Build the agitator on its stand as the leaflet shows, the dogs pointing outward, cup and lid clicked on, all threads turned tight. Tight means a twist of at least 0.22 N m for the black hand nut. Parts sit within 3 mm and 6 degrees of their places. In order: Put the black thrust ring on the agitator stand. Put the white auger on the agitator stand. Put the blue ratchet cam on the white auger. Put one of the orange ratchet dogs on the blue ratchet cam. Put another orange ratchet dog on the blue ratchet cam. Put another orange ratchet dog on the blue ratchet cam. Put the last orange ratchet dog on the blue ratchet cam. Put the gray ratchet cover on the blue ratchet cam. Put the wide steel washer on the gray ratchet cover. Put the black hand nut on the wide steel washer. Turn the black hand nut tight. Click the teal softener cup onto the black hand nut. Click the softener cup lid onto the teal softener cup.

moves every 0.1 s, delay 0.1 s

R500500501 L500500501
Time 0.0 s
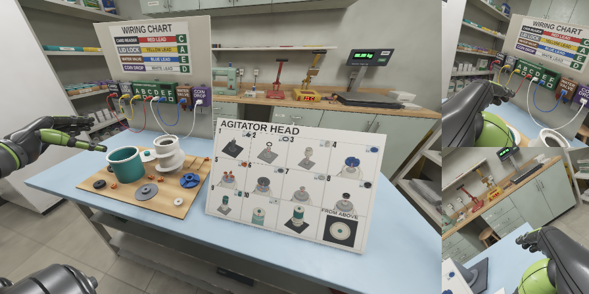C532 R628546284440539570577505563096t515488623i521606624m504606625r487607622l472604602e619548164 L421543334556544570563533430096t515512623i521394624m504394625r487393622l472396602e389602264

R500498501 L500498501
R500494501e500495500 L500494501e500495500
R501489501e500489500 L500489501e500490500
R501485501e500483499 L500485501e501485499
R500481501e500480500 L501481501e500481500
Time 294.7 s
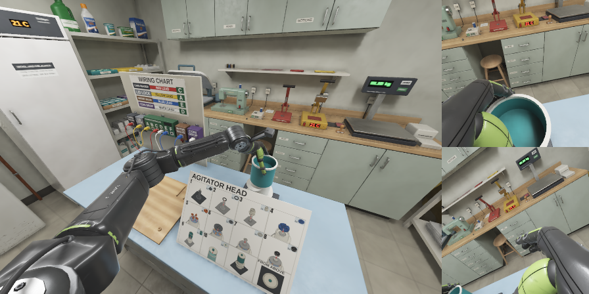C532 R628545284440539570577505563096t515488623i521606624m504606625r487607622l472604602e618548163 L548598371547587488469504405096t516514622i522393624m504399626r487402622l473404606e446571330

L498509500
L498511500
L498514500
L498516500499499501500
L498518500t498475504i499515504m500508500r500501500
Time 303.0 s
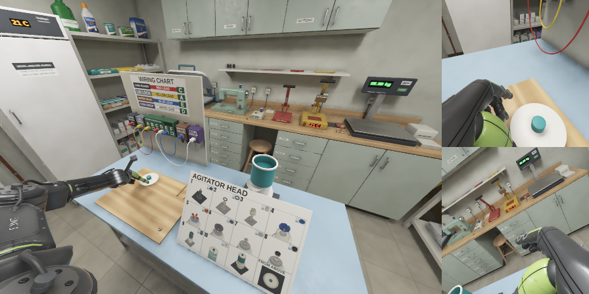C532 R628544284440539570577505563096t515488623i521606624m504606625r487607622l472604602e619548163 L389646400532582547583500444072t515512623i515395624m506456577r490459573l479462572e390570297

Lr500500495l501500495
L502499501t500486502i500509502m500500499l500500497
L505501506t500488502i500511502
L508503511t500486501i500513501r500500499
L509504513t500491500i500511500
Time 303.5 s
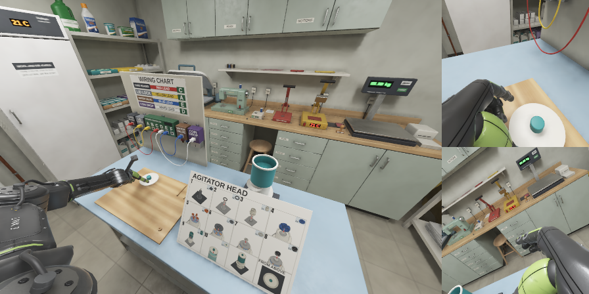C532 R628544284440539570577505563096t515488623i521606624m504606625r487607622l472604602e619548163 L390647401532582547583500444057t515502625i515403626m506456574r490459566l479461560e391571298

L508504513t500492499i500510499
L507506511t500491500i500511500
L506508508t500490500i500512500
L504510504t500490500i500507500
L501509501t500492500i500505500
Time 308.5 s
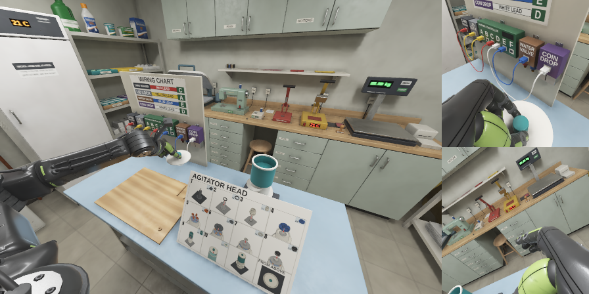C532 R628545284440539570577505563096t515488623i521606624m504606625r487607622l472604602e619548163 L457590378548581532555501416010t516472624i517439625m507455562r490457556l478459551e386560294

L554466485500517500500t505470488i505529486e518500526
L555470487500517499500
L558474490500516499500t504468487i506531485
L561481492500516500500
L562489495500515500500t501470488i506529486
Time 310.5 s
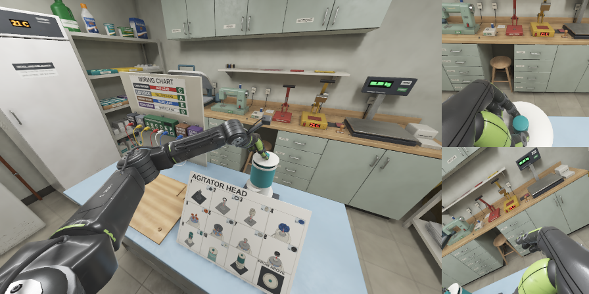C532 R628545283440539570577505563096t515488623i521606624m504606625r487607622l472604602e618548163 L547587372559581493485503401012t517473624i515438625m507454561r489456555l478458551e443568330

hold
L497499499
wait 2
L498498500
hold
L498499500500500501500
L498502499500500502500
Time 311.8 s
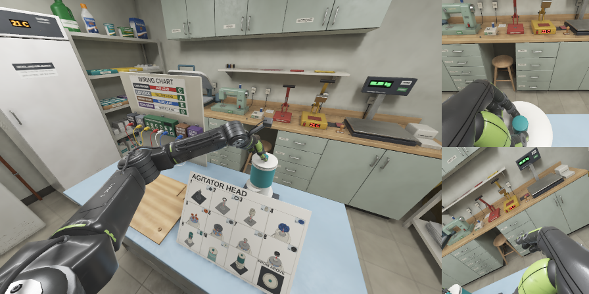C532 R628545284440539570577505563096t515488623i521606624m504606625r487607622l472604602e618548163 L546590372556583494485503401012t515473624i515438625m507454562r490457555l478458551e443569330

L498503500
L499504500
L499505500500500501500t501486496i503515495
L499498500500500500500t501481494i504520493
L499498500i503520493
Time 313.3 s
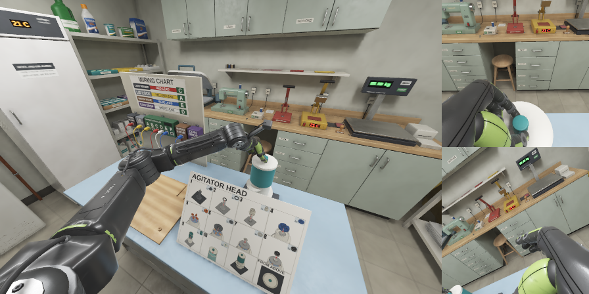C532 R628545284440539570577505563096t515488623i521606624m504606625r487607622l472604602e619548163 L547591372556583494485503401011t517473624i516438625m507454562r490456556l478458551e443570331

L499513500t500473490i505527488
L499515500t500470489i505530486
L499517500t501469488i506532485
L499499500500500501500
Li505532484
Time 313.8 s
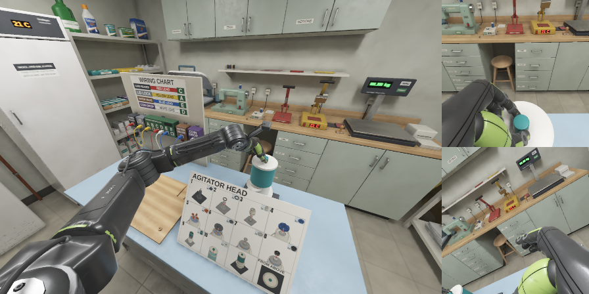C532 R628545284440539570577505563096t515488623i521606624m504606625r487607622l472604602e619548164 L547591373557582494485503401011t519472623i517438625m507454562r490456556l478458551e443570331

L500500501500499500500
hold
Lt502469487
hold
L499498500
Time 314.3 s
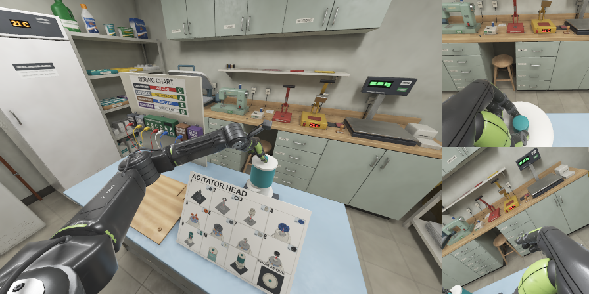C532 R628545284440539570577505563096t515488623i521606624m504606625r487607622l472604602e619548163 L546591372556583494485503401011t517472624i516438625m507454562r490456556l478458551e443570330

L499495500
L499494499t502472489i505529486
L498494499500500500500t502477492i505524490
Lt503473490i505527488
Lt503470488i506530485
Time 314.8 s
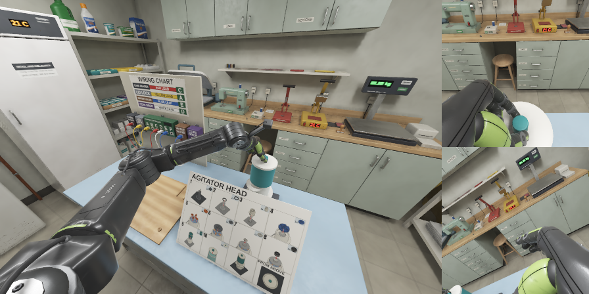C532 R628545283440539570577505563096t515488623i521606624m504606625r487607622l472604602e618548162 L546590372555583494485502401011t516472624i515438625m507454562r490456556l478458551e443569330

Lt503468487i506532484
L499497499t502483495i503517494
L499499499t500501500i499500500
Lt500502500i499498500
L498499499t500504500i499496500
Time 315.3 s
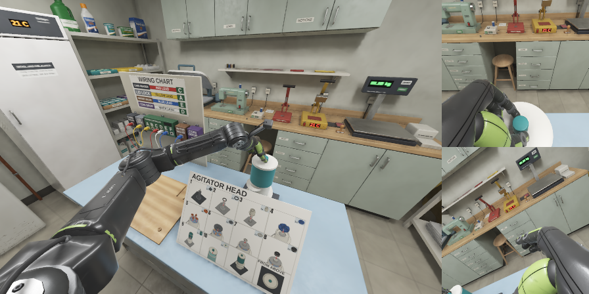C532 R628545283440539570577505563096t515488623i521606624m504606625r487607622l472604602e618548162 L547590372556583494485503401014t516474624i515436626m507454562r490456556l478458551e443569330

Lt500506500i500493500m500500502r500501502l500501501
Lt499504500i500493499m500502506r500503504l501503503
L498501500i500496500m500501504r500502507l501503504
Lt499499500m500501508r500500504l500500504
Lr500500503l500500503
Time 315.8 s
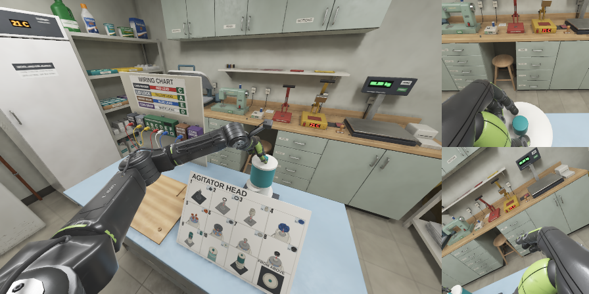C532 R628545284440539570577505563096t515488623i521606624m504606625r487607622l472604602e618548163 L546591372556583494485503401021t515479624i515429625m507456567r490459561l478461554e443569330

Lr500500502
L498498499m500500502r500500502l501500502
L498490499r500500502
L497480497r500500502l500500502
L490472487
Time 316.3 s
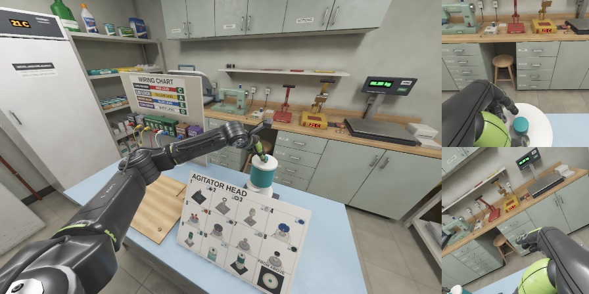C532 R628545284440539570577505563096t515488623i521606624m504606625r487607622l472604602e619548163 L546587372556583494485503401020t515478624i515429625m507456573r490459565l478460558e443568330

L481470477m499500501r500501501l500500501
L473476467l501500501e473489496
L468486461m500500501e467492493
Re501502501 L468493461l501501501
L471495464
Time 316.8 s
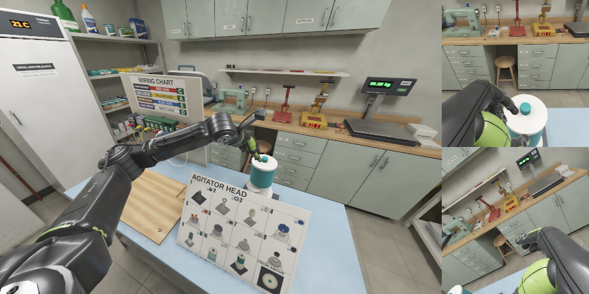C532 R628546283440539570577505563096t515488623i521606624m504606625r487607622l472604602e618548163 L535578357556583495486503401020t515478624i515429625m506457574r490460566l479460559e433565329

L478497471
L485496481
L492499491
hold
L498500499
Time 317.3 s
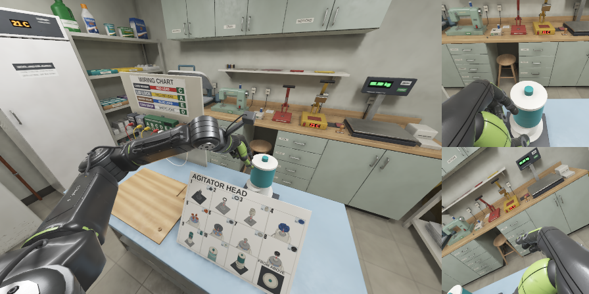C532 R628545284440539570577505563096t515488623i521606624m504606625r487607622l472604602e619548163 L527576347556583494486503401020t515478624i515429625m506457574r490460566l479461560e424564326

hold
hold
hold
hold
hold
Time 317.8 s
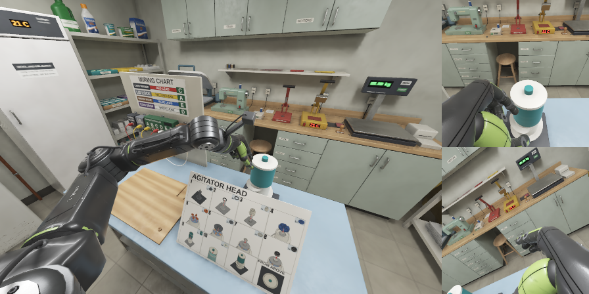C532 R628545284440539570577505563096t515488623i521606624m504606625r487607622l472604602e619548163 L527576346556583494485502401020t515478624i515429625m506457574r490460566l479461560e424564326

hold
hold
hold
hold
hold
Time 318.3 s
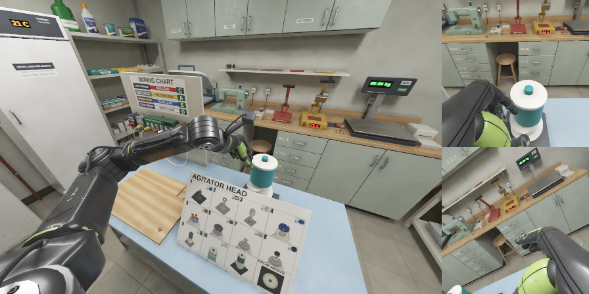C532 R628545284440539570577505563096t515488623i521606624m504606625r487607622l472604602e619548163 L527576346556583494485502401020t515478624i515429625m506457574r490460566l479461560e424564326

done
